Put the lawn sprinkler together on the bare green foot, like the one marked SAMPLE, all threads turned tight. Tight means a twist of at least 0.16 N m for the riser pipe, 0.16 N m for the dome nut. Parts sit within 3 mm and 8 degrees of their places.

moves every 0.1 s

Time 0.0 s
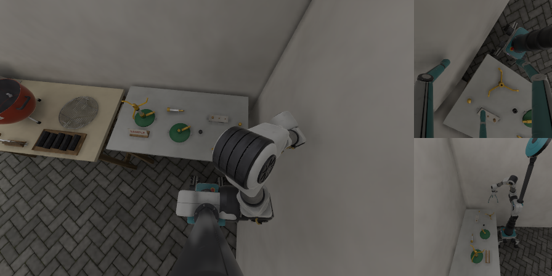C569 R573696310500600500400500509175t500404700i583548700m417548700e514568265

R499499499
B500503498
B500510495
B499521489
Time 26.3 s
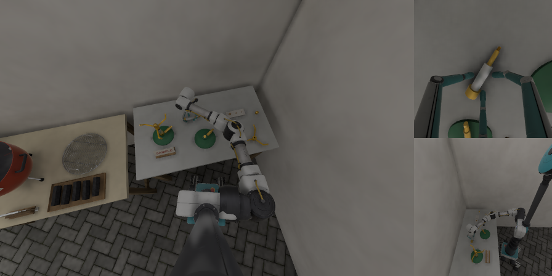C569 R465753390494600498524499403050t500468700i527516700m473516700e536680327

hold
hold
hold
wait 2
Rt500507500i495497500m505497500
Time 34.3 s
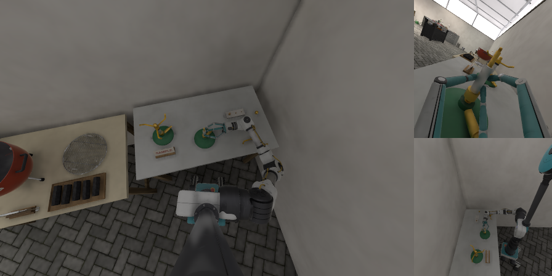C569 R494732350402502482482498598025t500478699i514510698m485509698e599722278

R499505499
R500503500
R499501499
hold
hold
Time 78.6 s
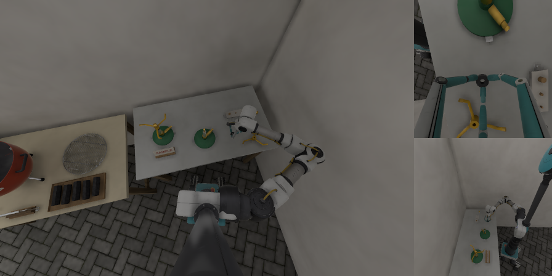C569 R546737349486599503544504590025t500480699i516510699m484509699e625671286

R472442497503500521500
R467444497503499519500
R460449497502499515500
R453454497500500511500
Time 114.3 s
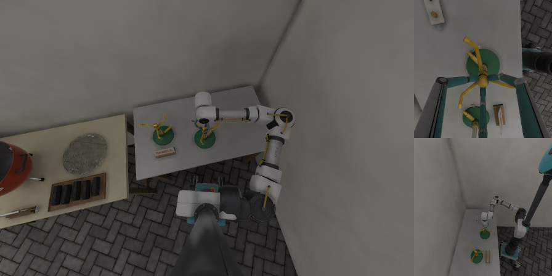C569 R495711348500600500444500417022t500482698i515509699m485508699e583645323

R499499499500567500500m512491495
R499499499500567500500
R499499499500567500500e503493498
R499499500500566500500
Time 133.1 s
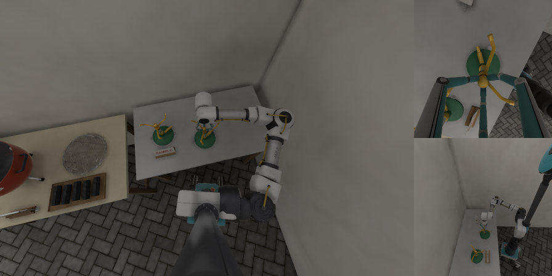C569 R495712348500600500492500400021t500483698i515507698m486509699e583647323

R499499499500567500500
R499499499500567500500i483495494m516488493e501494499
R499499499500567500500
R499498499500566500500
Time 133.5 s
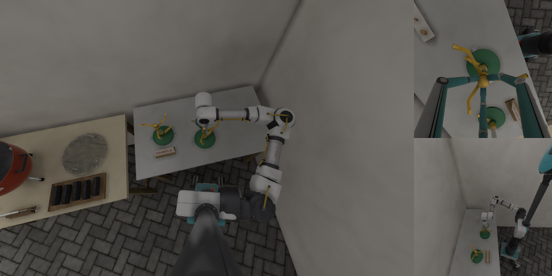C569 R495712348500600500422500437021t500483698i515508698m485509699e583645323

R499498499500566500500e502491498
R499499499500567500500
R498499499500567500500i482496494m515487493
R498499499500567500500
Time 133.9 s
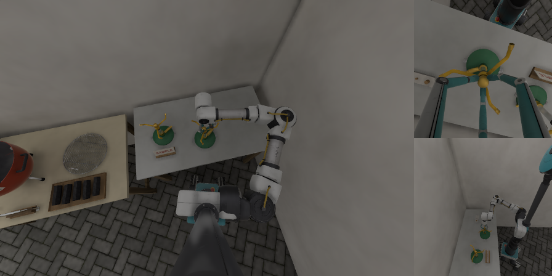C569 R495713349500600500401500512021t500483698i515508698m485508699e583643323

R499498500500567500500e502491498
R499498500500567500500t500512497i482494494m518489493
R499499500500567500500t500514495i480491492m521489491
R499499500500567500500t500516495i478489491m524488490
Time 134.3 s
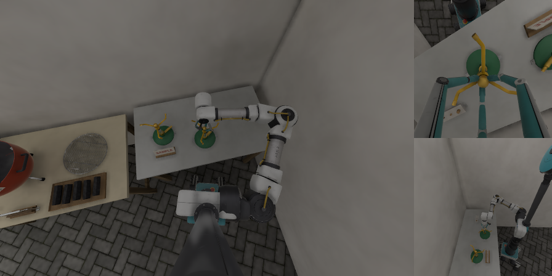C569 R495713349500600500440500580021t500483698i514509698m485507699e583640323

R499499500500567500500t500517494i477488490m525487489e502491498
R499498499501567500500
R499498499501567500500m524488490
R499498500500566500500
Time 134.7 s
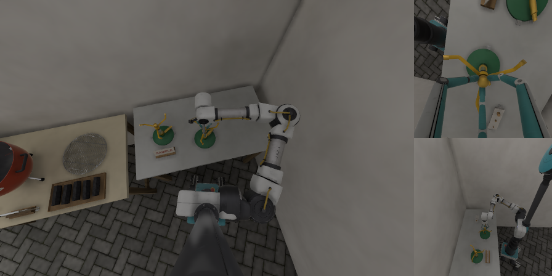C569 R495712348500600500517500599021t500483698i514509698m485507698e582636322

R499499500500566501500e502490497
R499498500500567500500
R499498499500567500500m525489490
R499499500500563500500t500513496i483491494m519492493
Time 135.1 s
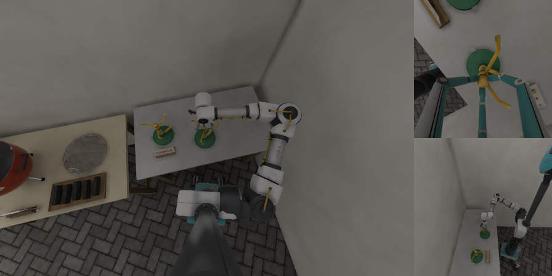C569 R495713349500600500583500556021t500483698i514509698m485507699e582633322

R499498500501545500500t500504499i494497498m507497498
R500498499501521500500t500499500i501500500m499500500
R499499499500487500500t500499500i501501500m499500500e500501500
R499499499500459499500t500499500i501501500m499500500
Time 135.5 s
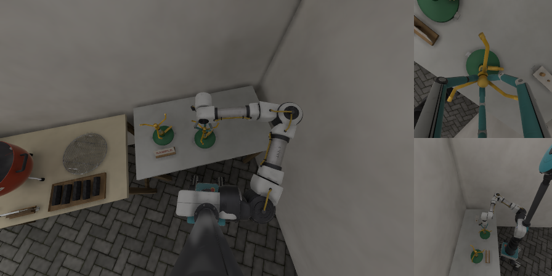C569 R495712348500600500591500542025t500481698i516510699m482507699e582631321

R499499499500442499500t500498500i501501500m499501500
R499499499500436499500i502501500m499502500
R499499499500435500500e502510502
R499499499500435500500i502501500m498502500
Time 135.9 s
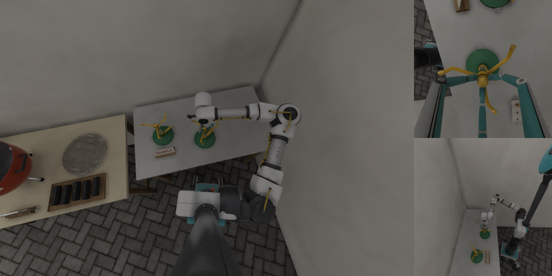C569 R495712348500600500537500593029t500479698i518511699m481509699e582634322

R499499499499435500500t500498500i502501500m498502500
R499499499499435500500t500498501i502501501m498502500
R499500499500435499500t500498501i502500501m499502500e502508501
R499499499500434500500
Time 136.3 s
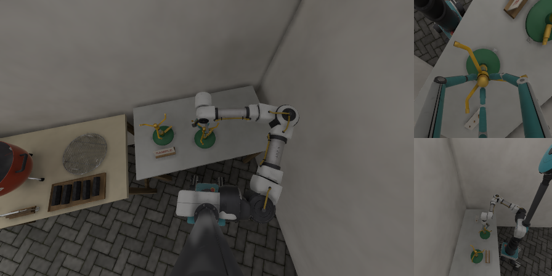C569 R495712348500600500460500592035t500477699i521512700m479512699e583638322

R498499499500434500500t500499500i501500500
R499499499500434500500
R499500499500435499500e502509501
R499499499500435500500
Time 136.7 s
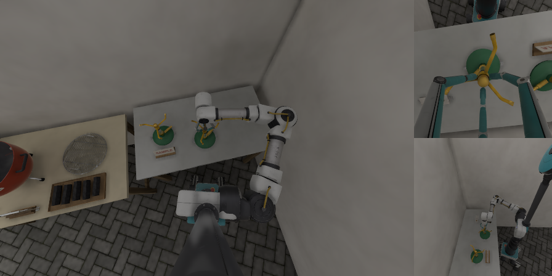C569 R495712348500600500407500536036t500476699i521512700m479512699e583641323

R499499498500435499500
R499499499500435500500e502507500
R499499499500434500500
R498499499500434500500
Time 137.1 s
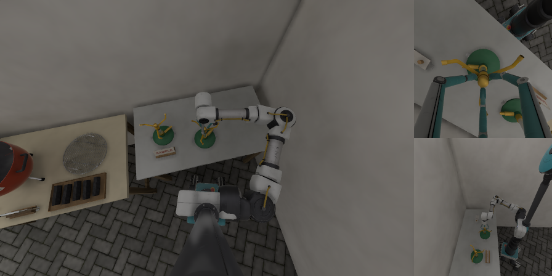C569 R495713349500600500405500468036t500476699i521512700m479512699e583644323

R499500499500435499500
R499499499500435499500e500507501
R499498499500435500500
R498498499500434500500t500502500i497499500m502499500
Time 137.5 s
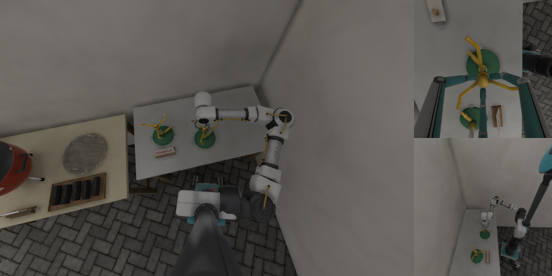C569 R495712348500600500465500406036t500476699i521512700m479512699e582646324

R499499499500434500500t500504500i495498500m504498500e501505500
R499500499500438500500t500504500i495497500
R499499499500456500500t500504500i496497500m504498500
R499499499500480500500t500504500i496498500m504498500
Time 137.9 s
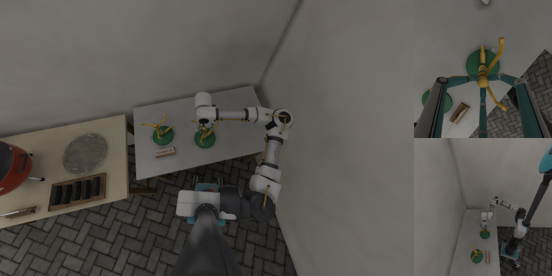C569 R495712348500600500530500404025t500481699i516509700m483510699e582648324

R499499499500512500500t500501500i499499499m500499500
R499499499501537500500t500507497i490494496m510494496
R499499499501553500500t500515495i480488492m519489492e501494499
R499499499501559500500t500513496i481491493m517490493
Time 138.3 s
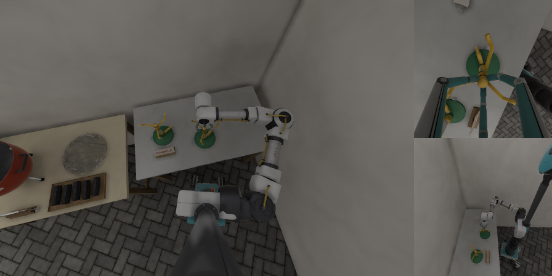C569 R495712348500600500488500401021t500483698i515507699m485510699e582647324

R499499499500560500500
R498499499500560500500i481493493m516488493
R498499499500560500500e501494499
R498498499500560500500
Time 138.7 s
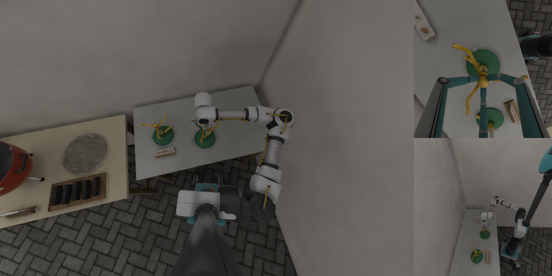C569 R495713348500600500431500427021t500483698i515507699m485510698e582645323

R499498499500560500500t500512496i479493492m517488493
R499499500500560500500t500514495i476492491m520486492
R499499500500560500500t500517494i474490489m522485490e503492498
R499499500501561500500t500517494i473489489m523484490
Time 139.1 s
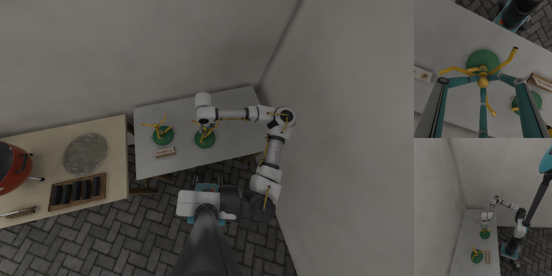C569 R495713348500600500400500500020t500484698i515507699m485509698e582643323

R499498500501561500500
R499498500501560500500i473490489
R499499500500560500500
R499499500500557500500e502492498
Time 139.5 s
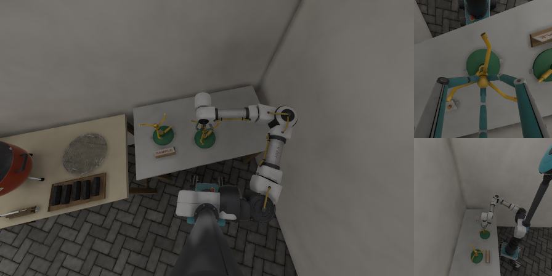C569 R495713348500600500426500567020t500484698i514507699m485509698e582641323

R499498500500540500500
R499498500500521500500
Ri472491489m524484489
hold
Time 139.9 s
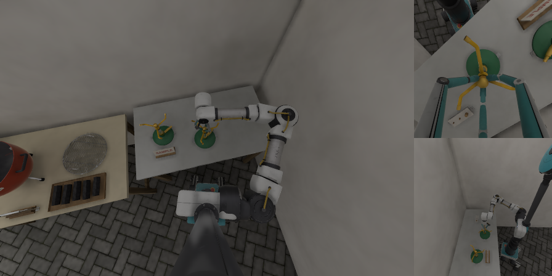C569 R495713348500600500446500584020t500484698i514508699m485509699e582639323

hold
R500499500501512500500
R500499500501524500500
R500498501500534499500
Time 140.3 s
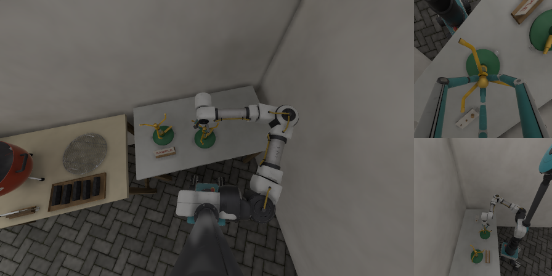C569 R495713348500600500461500592020t500484698i514508699m485509698e583639323

R500498501500536499500
R500498501500537500500
R500498501501537500500
R501498501501537500500i472492489e502493498
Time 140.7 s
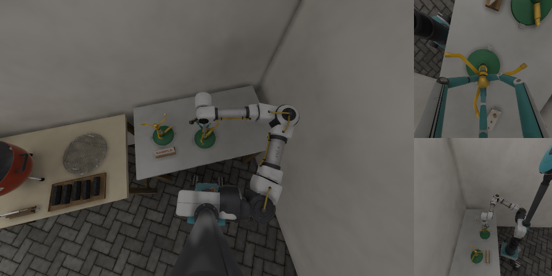C569 R495713349500600500505500600020t500484698i515506699m486510698e583638323

R500498500501536499500
R500498500500531500500i470495489m522483490
R500498500500525500500i469497489m520481490
R500498501500517500500i468499489m519479490
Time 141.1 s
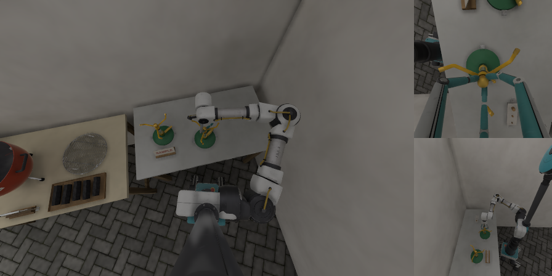C569 R495713348500600500539500592020t500484698i516504699m488511698e583636322

R500498500500511500500
R499499499500495500500i467500488m519478489
hold
Ri467501488m518477489
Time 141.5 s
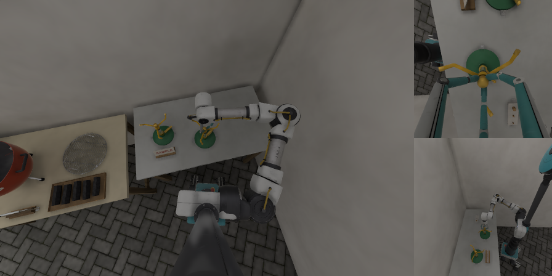C569 R495713348500600500537500593020t500484698i515505699m487511698e583636322

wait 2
Rt500508498i485497496m510488496
R500498499500499500500t500499500i500499500m501500500
Ri501501500m499500500
R499496499500499500500t500499500m498501500
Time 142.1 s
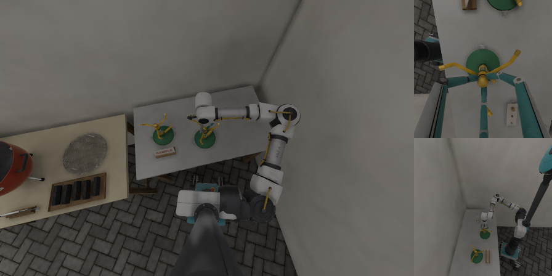C569 R495713348500600500536500593024t500481699i518505699m486511699e583636322

R499484499t500499500i500502500m498501500
R501470499500499501500t500498500i501502500m498501500
R512459497501499506500t500491500i508507500m492503500
R526457495502500512500t500485500i512510500m487505500
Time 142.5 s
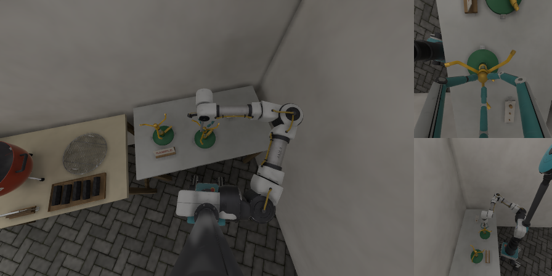C569 R495707348499600500535500594029t500479699i519508699m483513699e585633320

R539463493503500518500t500482500i514511500m484507500e571503461
R546470493503500522500i510507500m488506500
R548477492503500523500
R546482493502500523500
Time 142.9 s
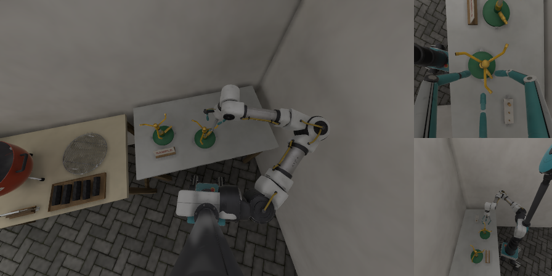C569 R509693346474596505534505594068t500459699i535520699m465521699e610636304

R537487494502500519500i501501500
R525490495501500514500t500499500
R512494497t500499500
Rt500500501
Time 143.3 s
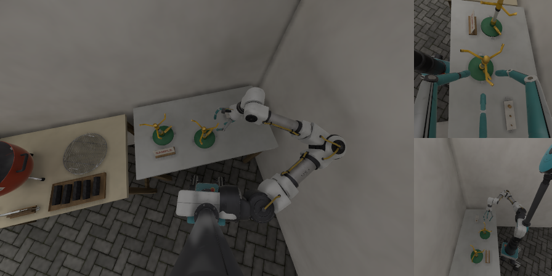C569 R518689345456589507533509594070t500459699i536521699m465521699e623643289

R499499499500500500500t500500501
hold
R499499499
hold
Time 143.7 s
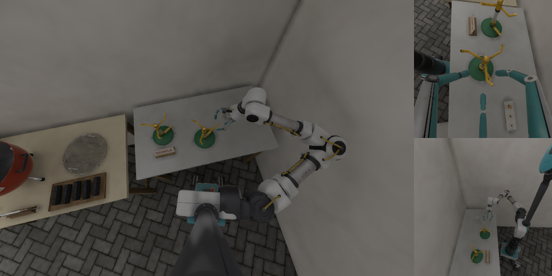C569 R518689345456589507533509594070t500458700i536521699m465521699e624643289

hold
hold
hold
hold
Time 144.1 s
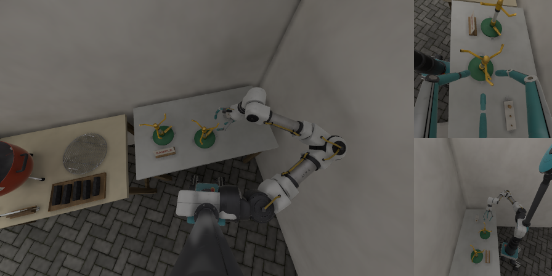C569 R518689345456589507533509594070t500458700i536521699m465521699e624643289

hold
hold
hold
hold
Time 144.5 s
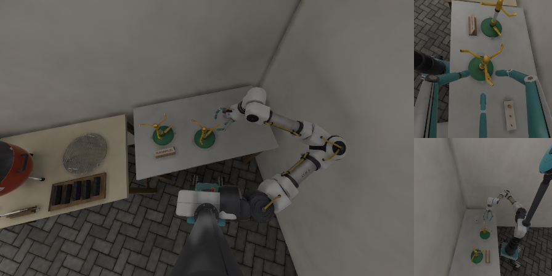C569 R518689345456589507533509594070t500458700i536521699m465521699e624643289

done
